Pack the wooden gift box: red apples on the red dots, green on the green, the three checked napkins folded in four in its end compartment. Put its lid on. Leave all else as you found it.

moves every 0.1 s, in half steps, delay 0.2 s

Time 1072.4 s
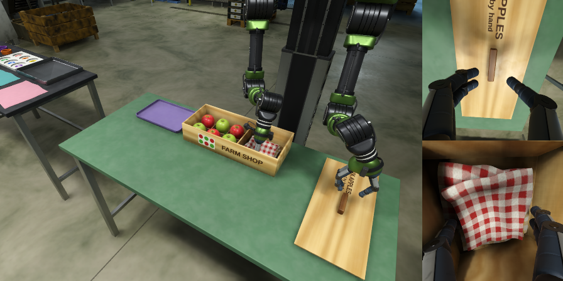C540 R559680455514597522550474582126t500426646i512573647m488573647e558650539 L624664387500600500585500448049t500534646i512468647m488468647e637644469

Rt500499499
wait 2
R503500501
R504500500
R509500495
R512500493
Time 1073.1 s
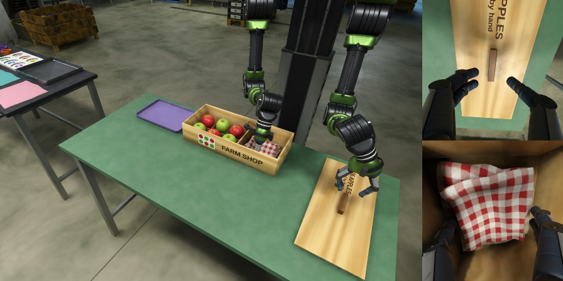C540 R560681455514597522551474582126t500425645i512573647m488573647e558650539 L624664387500600500585500448049t500534646i512468647m488468647e637644469

R514500493
R516500492
R516500492
R519500492
R519500492
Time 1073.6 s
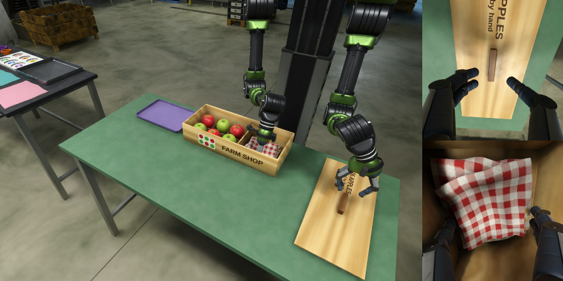C540 R562681453514597522551474582126t500425645i512573647m488573647e559649538 L624664387500600500585500448049t500534646i512468647m488468647e637644469

R517500493t500500501
R516500492
R514500493t500501501
R511500494
R508502498
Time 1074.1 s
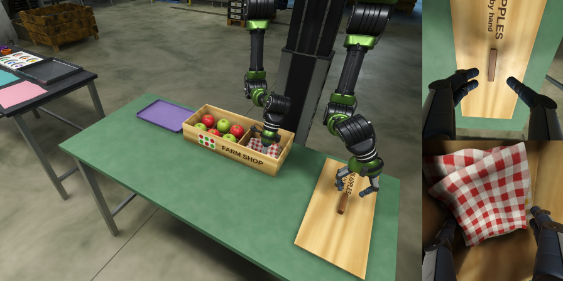C540 R566680451513597522551475582126t500425646i512573647m488573647e560648536 L624664387500600500585500448049t500534646i512468647m488468647e637644469

Rt500501500
hold
hold
Rt500501500
hold
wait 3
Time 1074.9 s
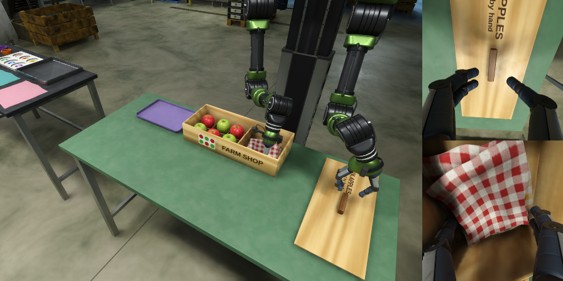C540 R568681450514597521551475582126t500426645i512573647m488573647e560648535 L624664387500600500585500448049t500534646i512468647m488468647e637644469

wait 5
R499494503
R499486503
R500478504
R500472504t500502500i500498500m500497500
R503468505t500505502i500497501m500496501
R503466505t500503500i500498500m500497500
R501466506498500501500t500503501m500498501
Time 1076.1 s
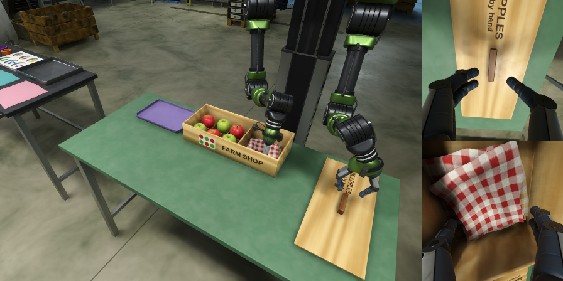C540 R568677450514597522550474582126t500428646i512572647m488571647e560648534 L624664387500600500585500448049t500534646i512468647m488468647e637644469

R498468505t500510502i500493502m500492502
R494470506496502502500t500503499i500497499m500497499
R492474506495504503500
R490478507494508506500t500499498i500499498m500499498
R489484510494512506500t500503499i500497499m500497499
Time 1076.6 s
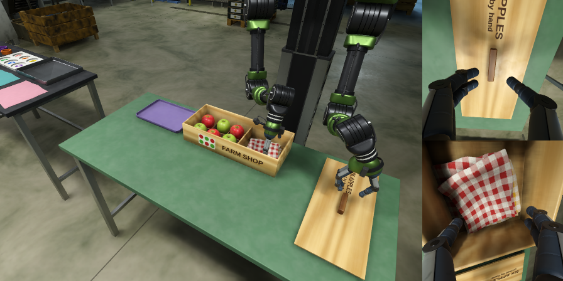C540 R567670451513597520551476582113t500436647i512566648m488565648e560647533 L624664387500600500585500448049t500534646i512468647m488468647e637644469

R488490511492518506500t500504500i500495500m500495500
R487496514490522507500t500504500i500495500m500495500
R482498514491526509500t500505500i500495500m500495500
R481500515489528510500i500495500m500495500
R480498513489532508500t500504500i500495500m500495500
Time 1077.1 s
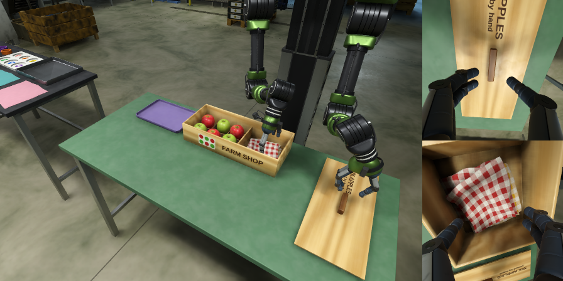C540 R565668453510599513562483577105t500439646i512561647m488560646e560648535 L624664387500600500585500448049t500534646i512468647m488468647e637644469

R480500513489534508500t500505500i500495500m500494500
R479500511489536508500i500495500m500495500
R476498510487538509500t500505500i500495500m500494500
R475498509486540507500t500505500i500495500
R475500509487542505500t500505500i500494500m500494500
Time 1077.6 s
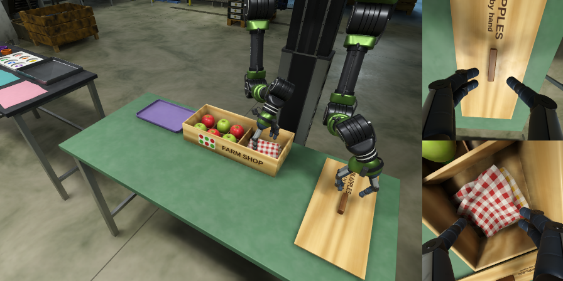C540 R560668455506600503580494560090t500446646i512554646m488552646e560650540 L624664387500600500585500448049t500534646i512468647m488468647e637644469

R475500509487542505500t500505500i500494500
R475500509486540503500t500505500i500495500m500494500
R474500507488540502500t500505500i500495500
R476500506488540502500
R478502505489538501500t500512499i500490500m500491500
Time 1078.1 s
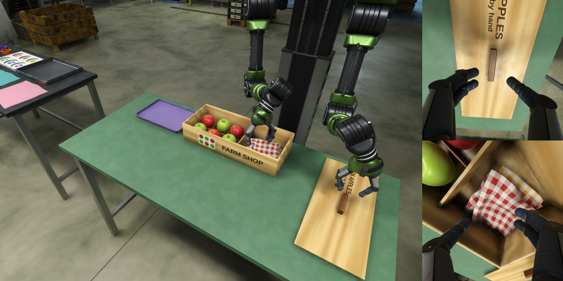C540 R555668456501600491595502532075t500453646i512546646m488544646e560651543 L624664387500600500585500448049t500534646i512468647m488468647e637644469

R480504504490536498500t500505500i500495500m500495500
R480506504490534498500t500504500i500495500m500496500
R481508503492532498500t500506500i500495500m500495500
R485508501495530498500t500503500i500497500m500497500
R487508500496526497500t500506500i500496500m500495500
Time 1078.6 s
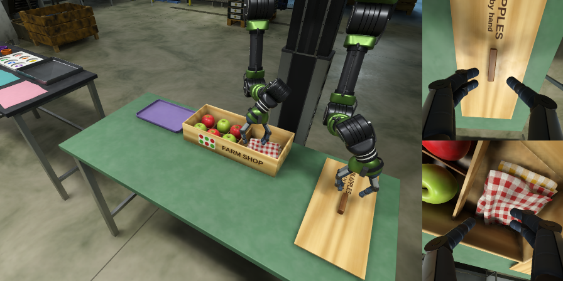C540 R550669456498598483600503504059t500461645i512538646m488538646e559651544 L624664387500600500585500448049t500534646i512468647m488468647e637644469

R489508501498522496500t500513497i500489498m500489498
R492508502498518496500t500505500i500495500m500495500
R496506500499512498500t500500501i500500501m500500501
R498506501499508498500t500503500i500498500m500498500
Rt500499500i500499500m500499500
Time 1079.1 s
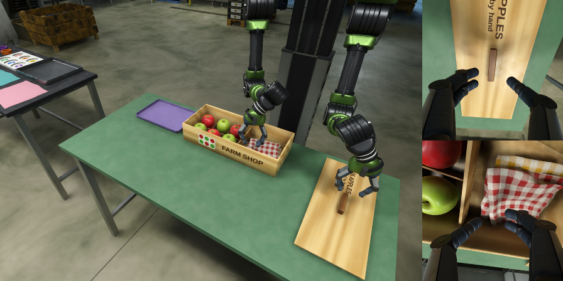C540 R547671456497598481599500486040t500472644i512529646m488529646e559651543 L624664387500600500585500448049t500534646i512468647m488468647e637644469

Rt500499500m500499500
hold
Rt500500501i500498500m500499500
R501500502t500504500i500497500m500497500
Rt500501500i500498500m500498500
Rt500506499i500496500m500496500
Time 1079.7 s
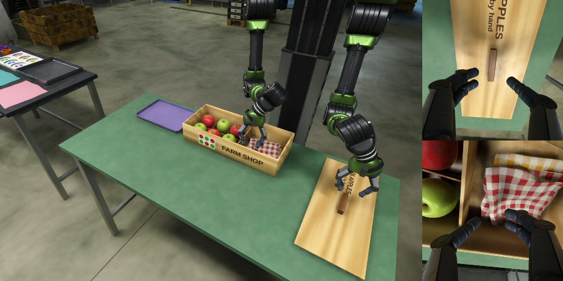C540 R547672456497598481599500484040t500471645i512528646m488528646e559650543 L624664387500600500585500448049t500534646i512468647m488468647e637644469

Rt500499500i500500501m500500501
R499500503m500501500
hold
Ri500501500
hold
hold
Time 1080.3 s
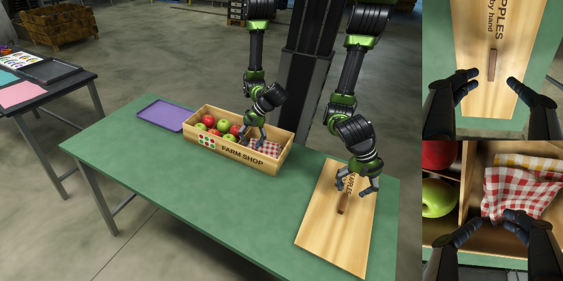C540 R547672456497598481599500484037t500472645i512527647m488527646e559650543 L624664387500600500585500448049t500534646i512468647m488468647e637644469

R500506500503500505500t500502500i500497499m500499500
R501514497506502508500t500507498i500493498m500495499
R502522495508502507500t500501500i500498500m500499500
R502528495510500502500t500507498i500494499m500494499
R500530496511500499500t500501501i500499501m500498501
R498530496511500499500t500505499i500496499m500496499
